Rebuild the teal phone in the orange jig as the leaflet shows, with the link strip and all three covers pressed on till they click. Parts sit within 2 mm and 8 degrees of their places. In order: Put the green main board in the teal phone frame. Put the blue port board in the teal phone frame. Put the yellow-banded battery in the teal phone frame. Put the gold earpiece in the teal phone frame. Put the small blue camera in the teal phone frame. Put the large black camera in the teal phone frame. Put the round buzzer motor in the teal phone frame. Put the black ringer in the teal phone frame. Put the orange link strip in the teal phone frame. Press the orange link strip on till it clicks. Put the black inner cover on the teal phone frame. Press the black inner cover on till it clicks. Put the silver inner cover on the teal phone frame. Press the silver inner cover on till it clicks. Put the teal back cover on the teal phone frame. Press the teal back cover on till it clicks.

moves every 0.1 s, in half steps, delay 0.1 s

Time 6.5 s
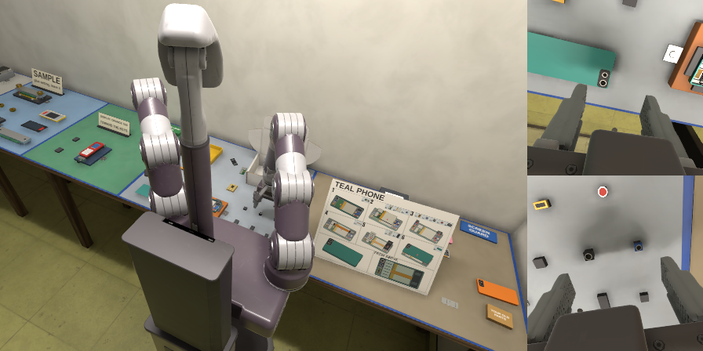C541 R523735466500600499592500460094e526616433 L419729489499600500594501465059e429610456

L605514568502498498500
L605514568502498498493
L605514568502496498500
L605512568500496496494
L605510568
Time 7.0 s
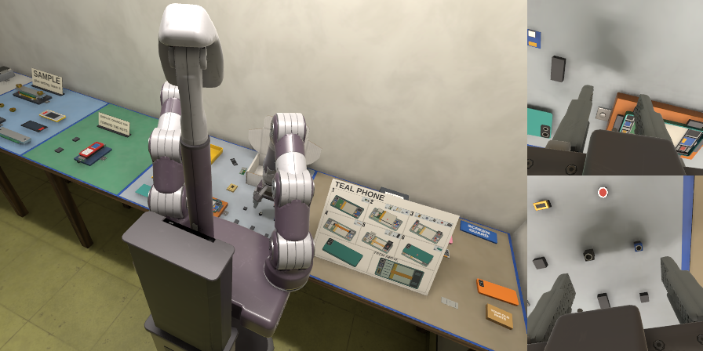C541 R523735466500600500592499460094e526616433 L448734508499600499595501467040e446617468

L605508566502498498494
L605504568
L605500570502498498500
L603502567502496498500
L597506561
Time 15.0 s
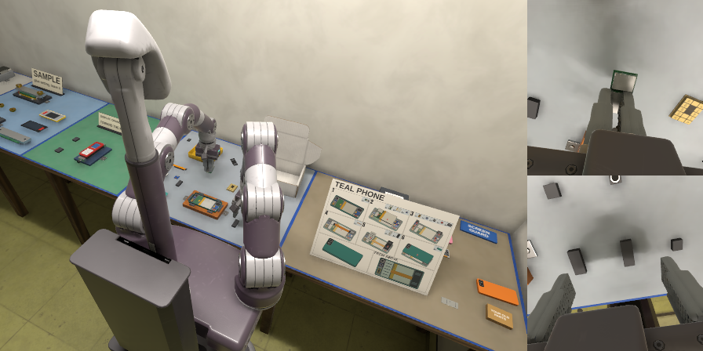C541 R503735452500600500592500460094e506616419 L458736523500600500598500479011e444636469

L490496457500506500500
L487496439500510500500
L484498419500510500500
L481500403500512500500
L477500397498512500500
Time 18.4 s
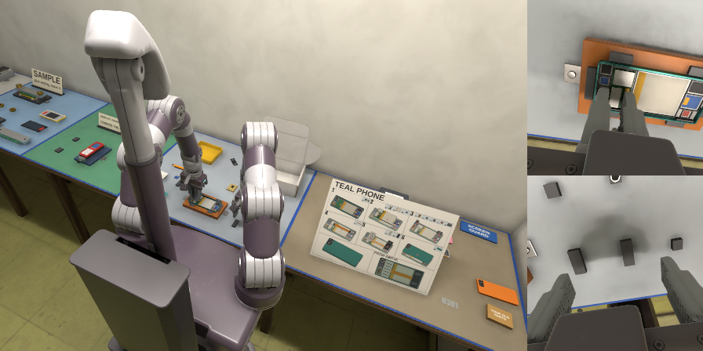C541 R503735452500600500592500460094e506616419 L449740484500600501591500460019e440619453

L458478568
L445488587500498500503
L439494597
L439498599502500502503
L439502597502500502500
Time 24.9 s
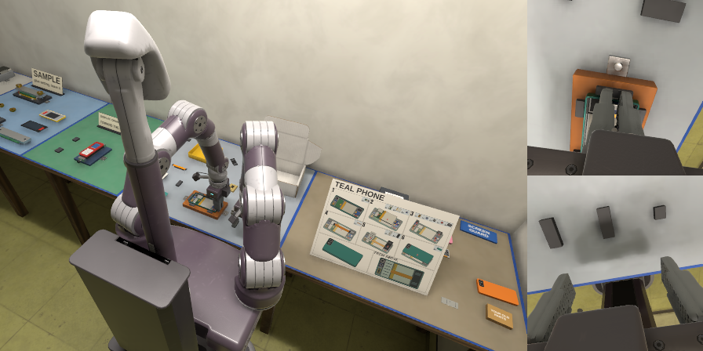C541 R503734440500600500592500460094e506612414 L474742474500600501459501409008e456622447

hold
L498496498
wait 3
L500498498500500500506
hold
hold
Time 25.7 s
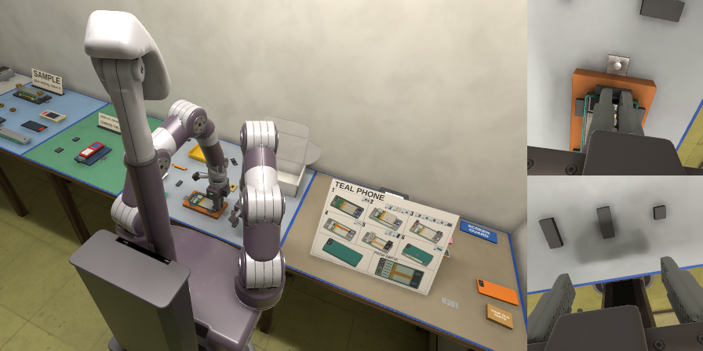C541 R503734440500600500592500460094e506612414 L473742474500600501459501409010e456621447

hold
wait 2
L500492498500492500500
L498482500500480500507
L488474505502462500500
L475472515502446500507
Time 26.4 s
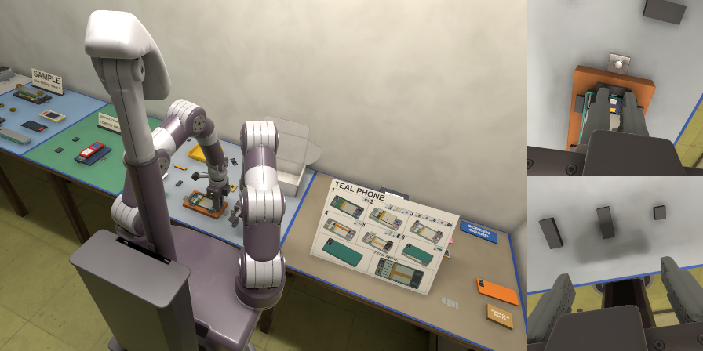C541 R503734440500600500592500460094e506612414 L473740474500600500466500406021e455620447

L455478528500432500500
L438488539500422500508
L432494547500420500500
L428498546500420500508
L428500546502420502500
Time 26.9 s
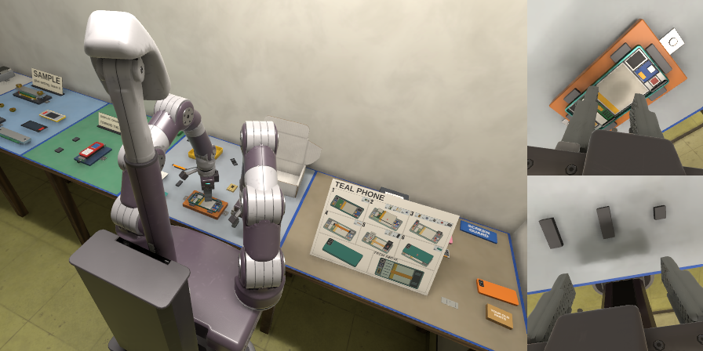C541 R503734440500600500592500460094e506612414 L460736483500600501531501405036e446618449

L428498546502420502508
L427498548502420502500
L428498546500420502508
L428498546500420500500
L429498548502420500507
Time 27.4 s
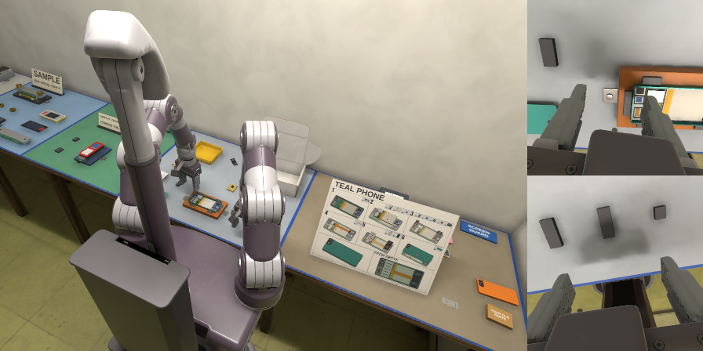C541 R503734440500600500592500460094e506612414 L440736497500600500589500453060e434620456

L430500546502420502500
L428498546502418502508
L428498546502420500500
L430500546502420500505
L432504547500420502500
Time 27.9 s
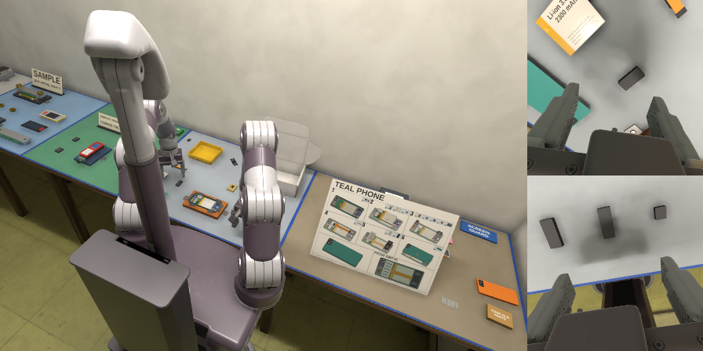C541 R503734440500600500592500460094e506612414 L419736510500600501596500529075e422626463

L436506545500422502500
L450514533502428500500
L465520522502438500500
L481518511502458502500
L494514502502474502500
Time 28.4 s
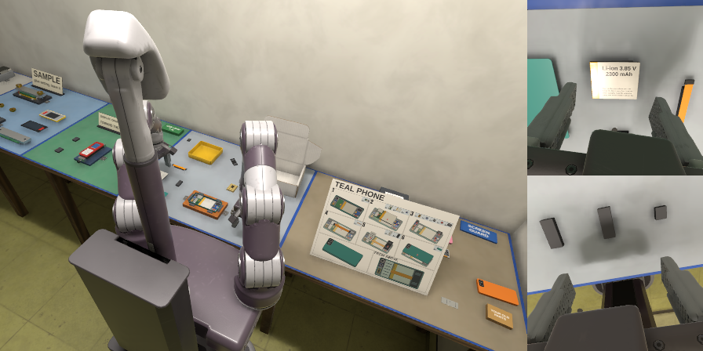C541 R503734440500600500592500460094e506612414 L404739521500600500554500584080e413635469

L500506498502488500500
hold
L502498498
hold
hold
hold
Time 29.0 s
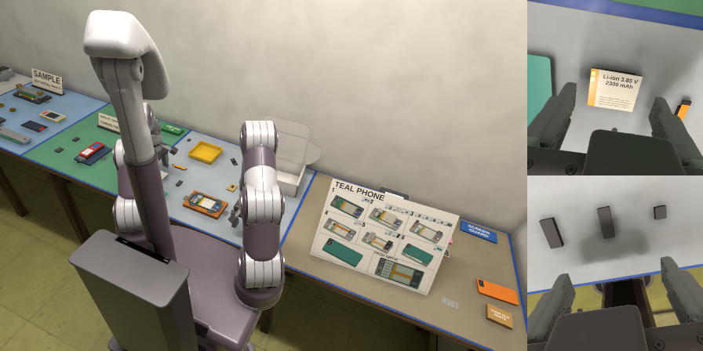C541 R503734440500600500592500460094e506612414 L403742522500600501543499590080e413637469

L500506496
L500516496
L500520496
L502520496
L502514498
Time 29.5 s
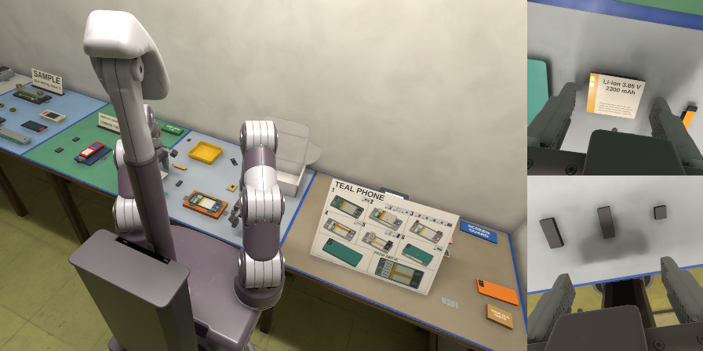C541 R503734440500600500592500460094e506612414 L403746521500600501543499590080e413639470

L500506500
L500500498
hold
hold
L502498498500500500475
hold
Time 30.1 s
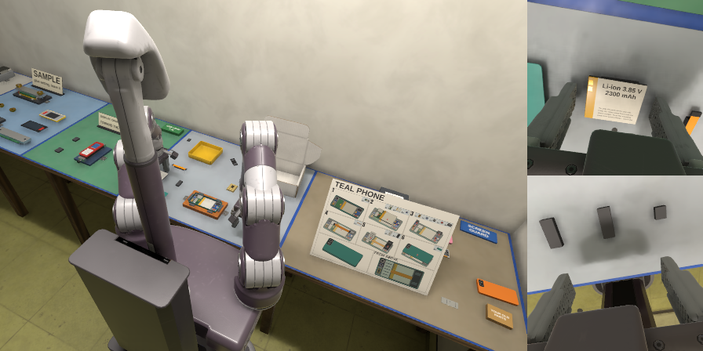C541 R503734440500600500592500460094e506612414 L403747521500600501543499590080e412641471

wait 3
L500496498500500500497
hold
L500498496
hold
L500496498
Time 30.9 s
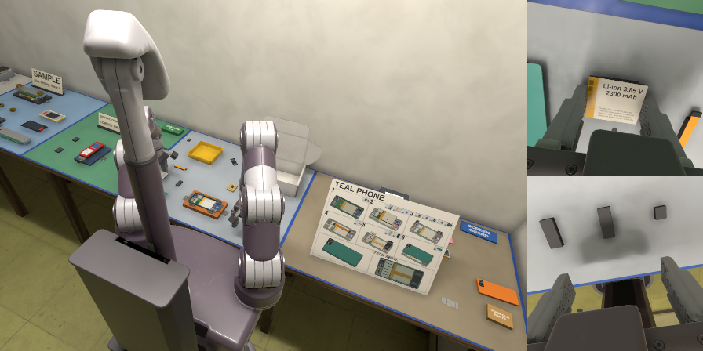C541 R503734440500600500592500460094e506612414 L403747521500600501543499590058e412641471

L500486498500506500500
L502476496500514500500
L513460491500526500500
L525450481500538500500
L550456463500548500500
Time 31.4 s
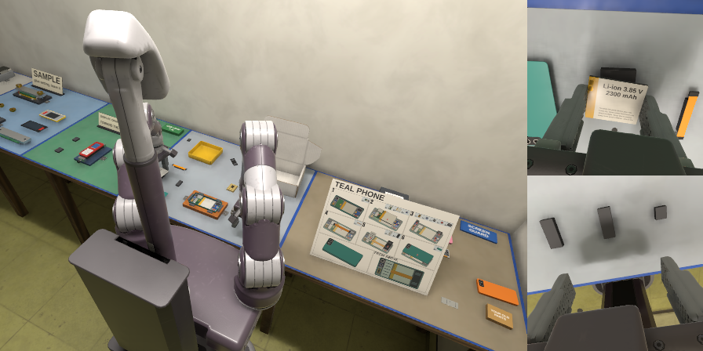C541 R503734440500600500592500460094e506612414 L405741520500600501556499583058e413637469

L575470444500554500500
L587484436500556500500
L592494433500556500500
L592498433498556500500
L592498433498558500500
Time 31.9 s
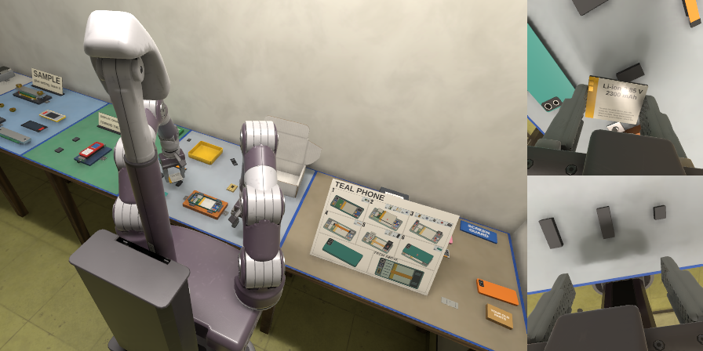C541 R503734440500600500592500460094e506612414 L426736505500600502590500543058e425624461

L592500433498558498500
L592500433498556498500
L588500434500556500500
L583502438500556500500
L571508448498552498500
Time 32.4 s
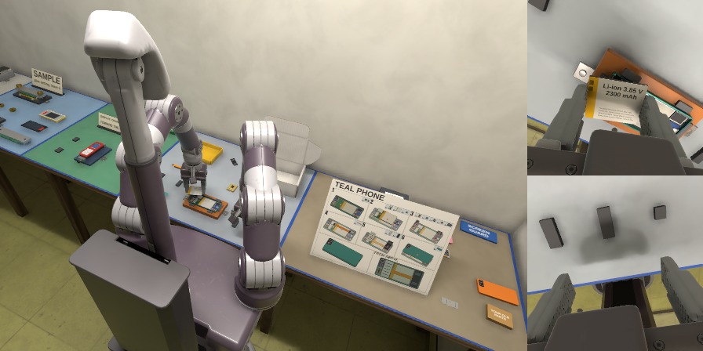C541 R503734440500600500592500460094e506612414 L451736487499600502599501490058e439618452

L554514461498544498500
L531516478498530500500
L513514489500518500500
L504508494500508498500
hold
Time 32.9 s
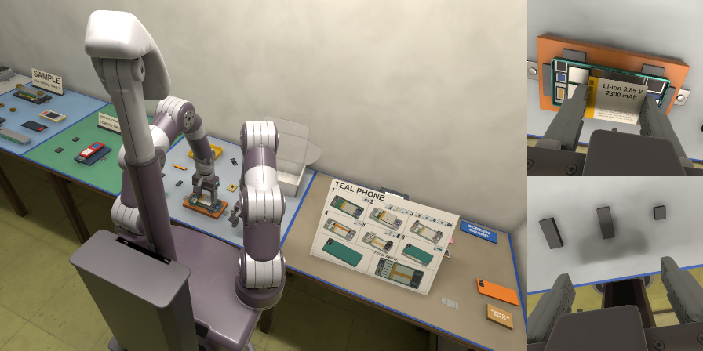C541 R503734440500600500592500460094e506612414 L461740480500600501592501460058e448619449

hold
L500506500
L500516500
L500514498
L500506498
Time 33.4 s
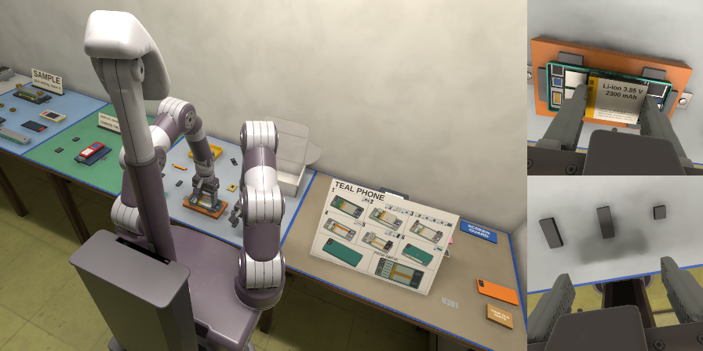C541 R503734440500600500592500460094e506612414 L461742480500600501592500460058e448621451

hold
hold
hold
L500498496
L500496496
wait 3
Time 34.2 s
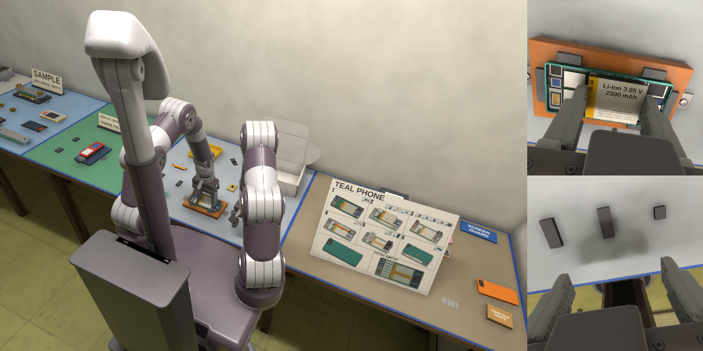C541 R503734440500600500592500460094e506612414 L461742480500600501592500460058e448622451

L500498498500500500504
hold
hold
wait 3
R508500498 L500488498
R516500499 L504476498500500500494
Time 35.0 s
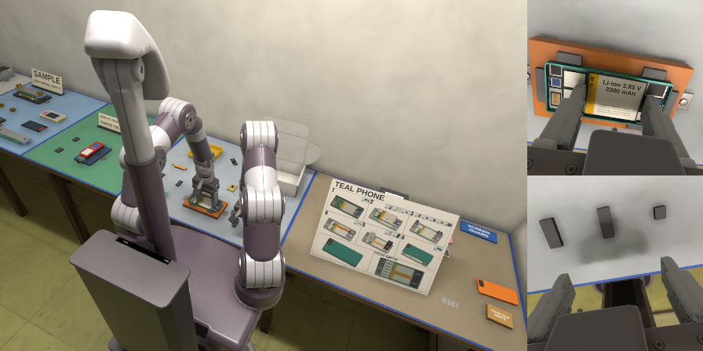C541 R503734440500600500592500460094e506612414 L461742480500600501592500460062e448622451

R530498498 L526470501
R542498498 L554470509502502500494
R546498498 L585480516
R544498498 L609490522500500500496
R532500500 L621494524
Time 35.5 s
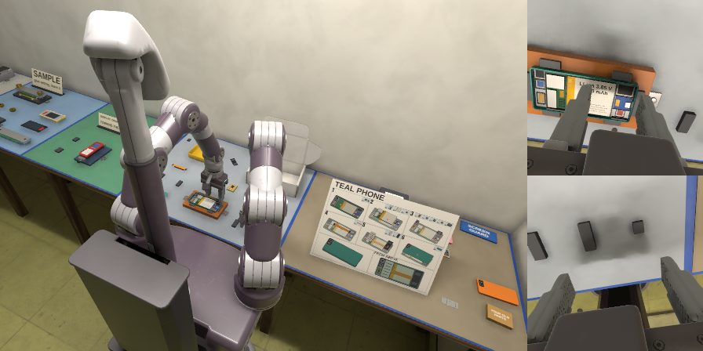C541 R512734440500600500592500460094e512612414 L472736482500600501591500459050e453620448

R518500499 L623496524500500498495
L619500522
R500498498 L613504520500500498497
R500498498 L593512517
L569520514
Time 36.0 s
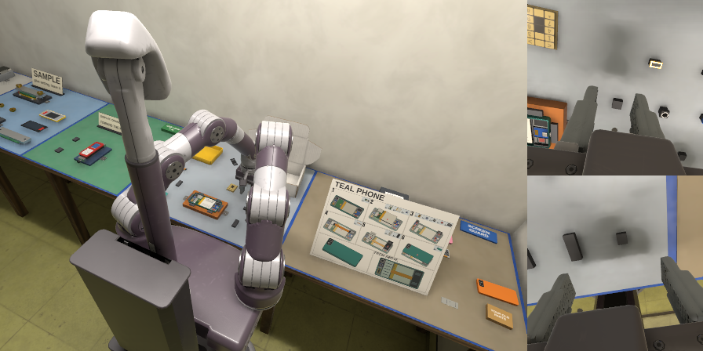C541 R517735441500600500592500460094e515612414 L505736489500600501591501460038e470631450

L540522508
L514518503
L502510500
hold
hold
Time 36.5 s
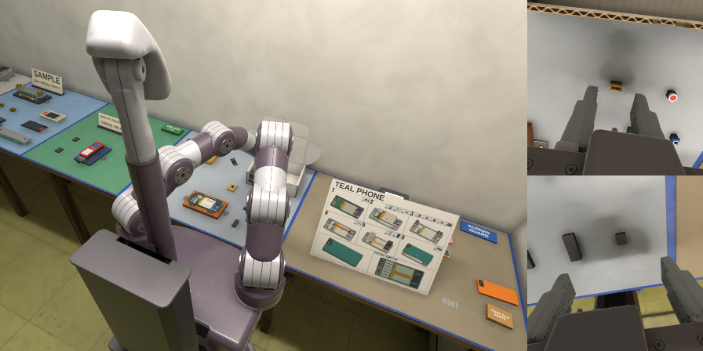C541 R517735440500600500592500460094e515612414 L515741491500600501591500460038e476640451

hold
hold
hold
R498498500
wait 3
L500508500
L502518502
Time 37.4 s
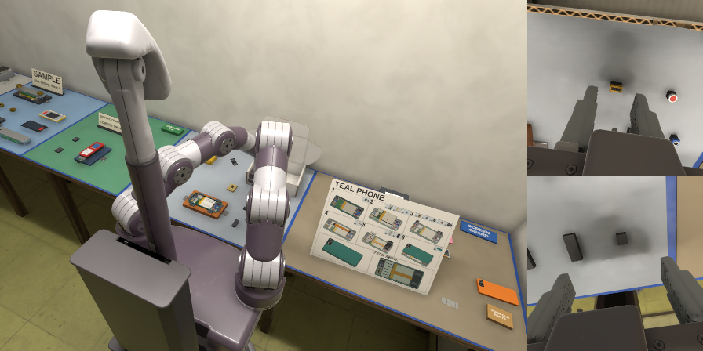C541 R517735441500600500592500460094e515612414 L515742491501600501591500460038e476640451

L502522502
L502520502
L500514500
L498508498
hold
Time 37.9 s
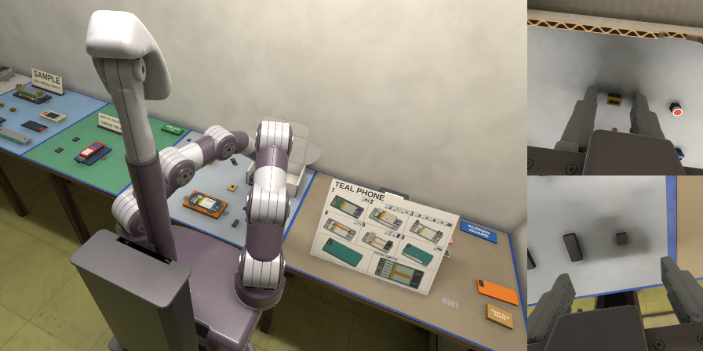C541 R517735441500600500592500460094e515612414 L516747492500600501591500460038e477645453

hold
L500498500500500500475
hold
hold
hold
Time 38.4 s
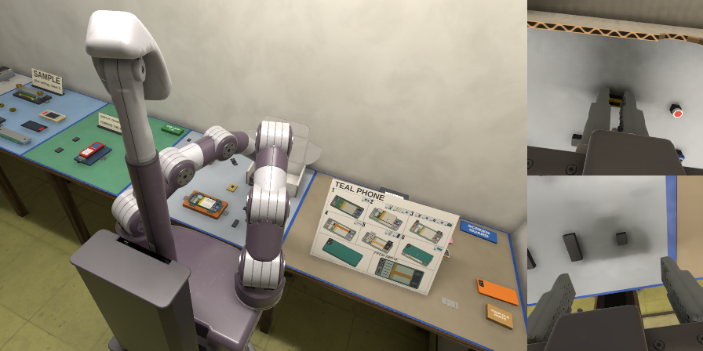C541 R517735441500600500592500460094e515612414 L516747492500600501591500460015e477645453

hold
L498498498500500500497
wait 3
L498488498500494500500
L496476498500486500500
R498498498 L488462497502474498500
L470452494502462500500
L438456491500450500500
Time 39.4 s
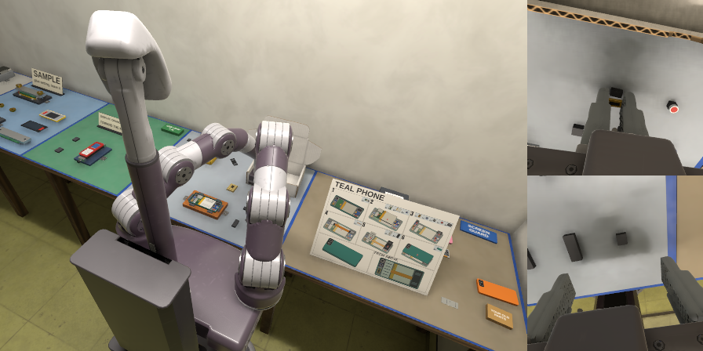C541 R517735441500600500592500460094e515612414 L515743492501600501595499470014e476641452

L409470487498444500500
L393484484498442500500
L389494484500442500500
L387500486500442500500
L387500486498442502500
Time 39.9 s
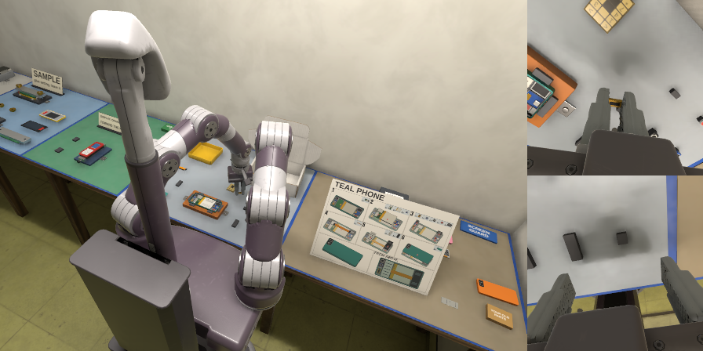C541 R517735441500600500592500460094e515612414 L491736489501600502598498522014e462626450

L387500484498442502500
L389500484500440502500
L391500484500440502500
L397502485500444502500
L415508488500448502500
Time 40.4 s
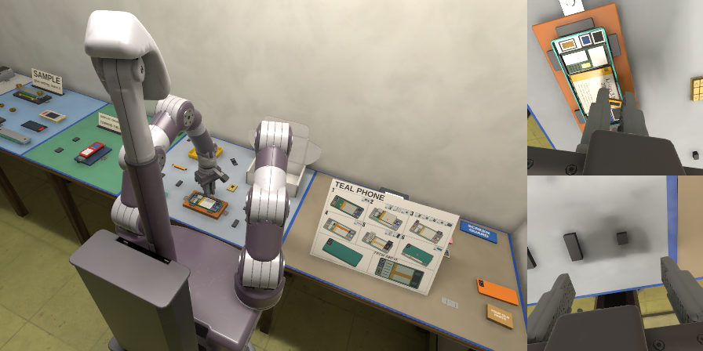C541 R517734441500600500592500460094e515612414 L460736485501600501571498571014e446618450

L436512491498456500500
L462514496500468500500
L482514495500480502500
hold
L498500498
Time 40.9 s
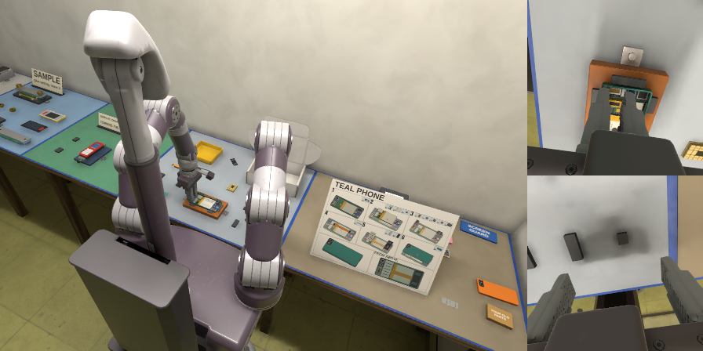C541 R516734441500600500592500460094e515612414 L445739483501600501540499591014e437619452

hold
hold
L500508500
L500514500
L500510498500498500500
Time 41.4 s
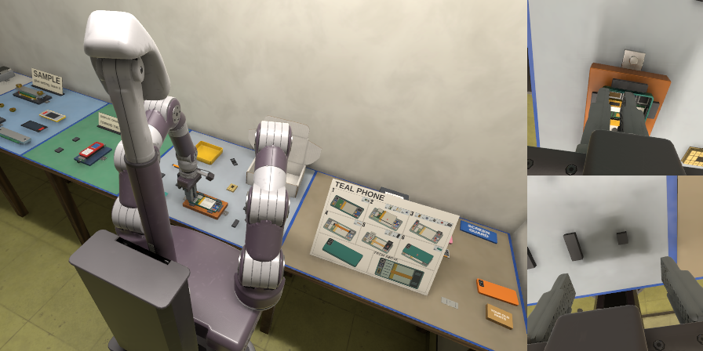C541 R517734441500600500592500460094e515612414 L445741483500600501540499592014e438620452

L500504498
L500502498
hold
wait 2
L500498498500500500504
hold
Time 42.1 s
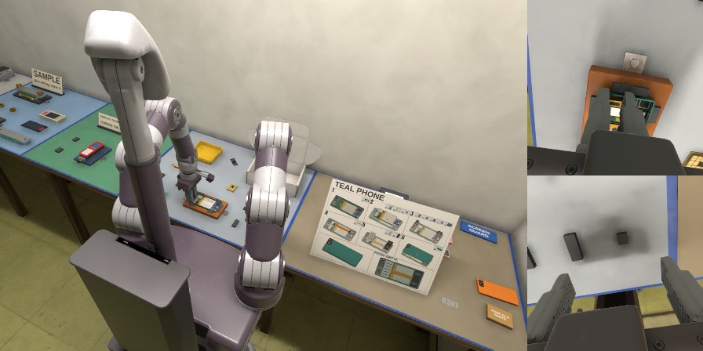C541 R517734441500600500592500460094e515612414 L445742484501600501539499592014e438621453

hold
hold
hold
hold
R508500494 L500488498500506500500
R521500489 L504478498500514500500
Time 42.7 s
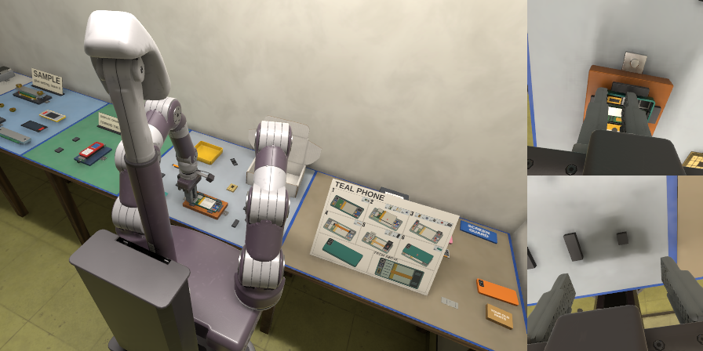C541 R517735441500600500592500460094e515612414 L445742484501600501540499592018e438621453

R537498480 L524472493500526500500
R553498473 L549472486500536500504
R574500464 L577480482500546500500
R590500459 L599488477500552500500
R598498455 L609494476500554500500
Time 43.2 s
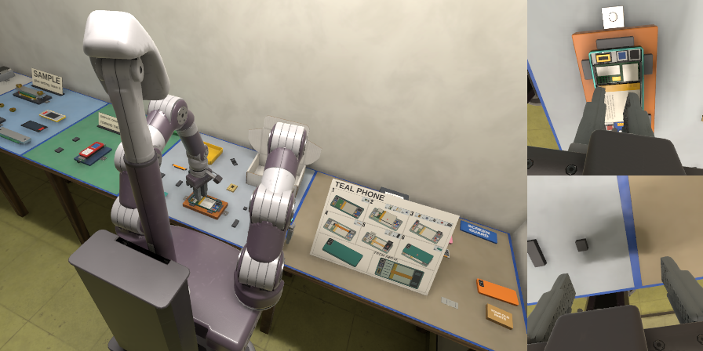C541 R531735434499600500592501460094e524611412 L458736481500600501568499574022e443617449

R599498453 L611498476500554500504
R596500455 L612500474500554498500
R590500457 L612498474500554498500
R574498464 L613498476500554498500
R559498473 L613500476498554498504
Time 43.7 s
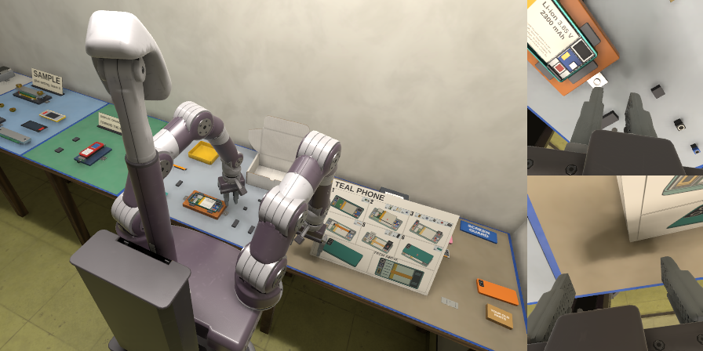C541 R557735423499600501592501460094e542612403 L489736474500600501595500530026e461620443

R539498480 L611498476498554498500
R521498487 L611498476500556498500
R508498494 L607502478500556498500
L601504479500554498500
L583512482500548498500
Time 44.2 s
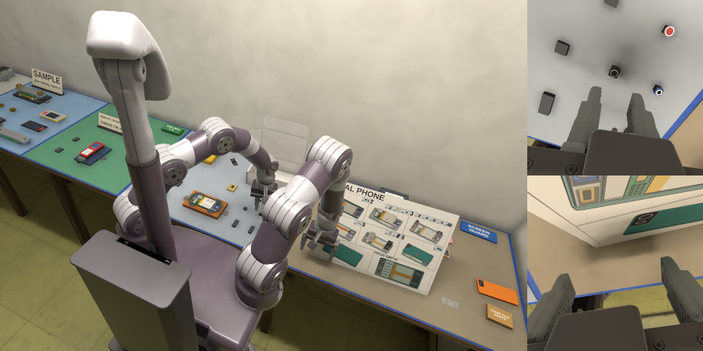C541 R565735419499600500592501460094e548612400 L520736468500600501598501478030e477629438

L559518485498540498500
L532520492498528498500
L512518499500518498500
L500510500
L498502500500502498500
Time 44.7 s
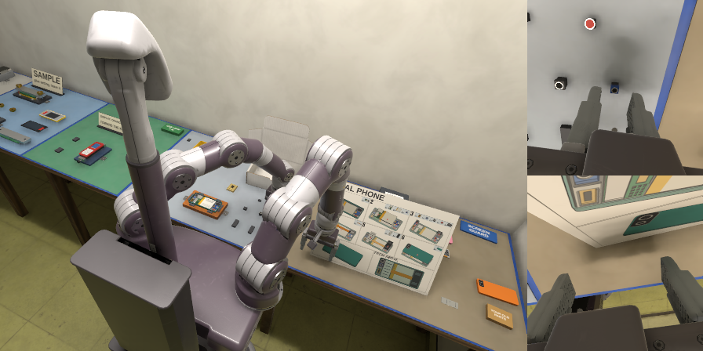C541 R565735419500600500592500460094e547612400 L532741465500600500587500451030e486638437

hold
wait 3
L496498500
hold
L496498500
hold
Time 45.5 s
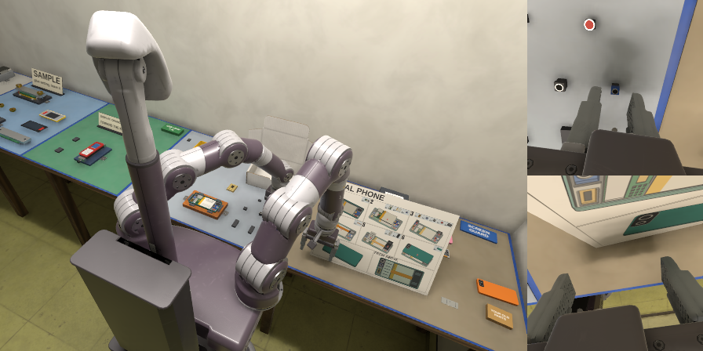C541 R565735419500600500592500460094e548612400 L531741466501600500587500451030e485638437

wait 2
L498506500500498500500
L500516500500494500500
L500520500500490500500
L498520498500488500500
R496498500 L498514498500490500500
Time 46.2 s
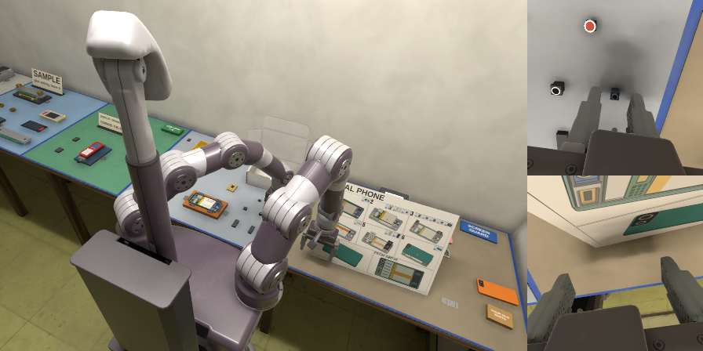C541 R565735419500600500592500460094e548612400 L532744466500600500589500454030e486641438

L498508500502492498500
hold
hold
hold
L498498498500500500478
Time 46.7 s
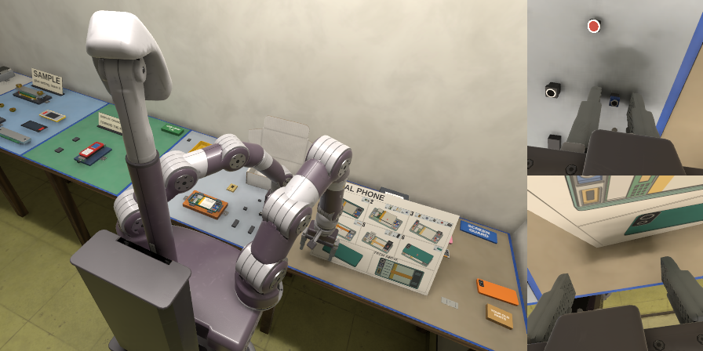C541 R565735419500600500592500460094e547612400 L532747466501600501592500460030e487642438

hold
hold
hold
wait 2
L496488500
L494476500
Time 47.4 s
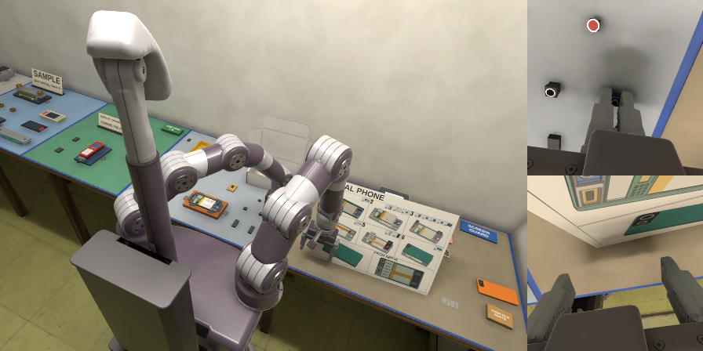C541 R565735419500600500592500460094e547612400 L532747466501600501592500460010e487642438

L484460503
L466452508
R498496500 L433460515
L405474523
L390486528
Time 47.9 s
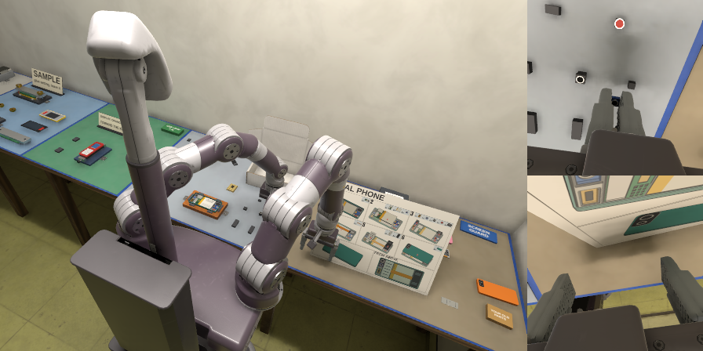C541 R565735419500600500592501460094e547612400 L524737468501600501592499460010e480632438

L386496528
L384500528
L384500528
L386500526
L386500528
